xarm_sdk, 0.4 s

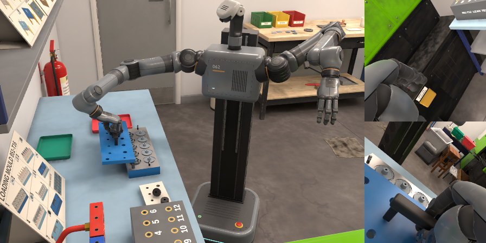R 485 -451 117, -3 7 -100, -51 86 7, 0, tips 17 42 122, 24 54 123, 6 48 122, -13 42 57. L 426 402 330, -1 0 -100, -100 -7 1, 96, tips 17 13 122, 29 -106 123, 6 -107 125, -18 -107 121. Base. Camera 1756 254 928, -85 -26 -46, -29 96 1
right.set_servo_cartesian([485.2, -451.1, 117.0, 175.9, 0.4, -149.3])
right.set_gripper_position(0)
right.move_thumb(17.0, 42.1, 121.6)
right.move_index(24.2, 54.3, 123.5)
right.move_middle(5.6, 47.8, 122.4)
right.move_ring(-13.5, 42.2, 57.1)
left.set_servo_cartesian([426.1, 402.2, 330.2, 179.5, 0.1, -85.8])
left.set_gripper_position(850)
left.move_thumb(16.9, 12.7, 122.0)
left.move_index(29.1, -106.0, 123.5)
left.move_middle(5.6, -106.9, 124.6)
left.move_ring(-18.0, -107.0, 121.0)
base.move(0.0, 0.0, 0.0)

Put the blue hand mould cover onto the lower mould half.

right.set_servo_cartesian([448.7, -395.1, 125.2, 174.3, 0.1, -148.9])
right.move_thumb(22.0, 71.4, 105.4)
right.move_index(23.3, 37.6, 115.9)
right.move_middle(5.6, 35.7, 115.2)
right.move_ring(-13.3, 41.4, 57.6)
left.set_servo_cartesian([423.9, 404.3, 330.4, 179.6, 0.0, -85.8])
